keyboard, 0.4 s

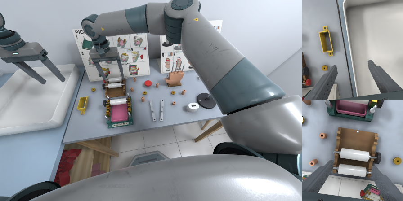R -229 422 475, 0 100 -1, -99 0 -17, 98. L -488 351 371, 0 100 1, -99 0 -17, 80. Camera 499, 0 82 57, 100 0 0

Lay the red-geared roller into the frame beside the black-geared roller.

R> a2 f3 w6
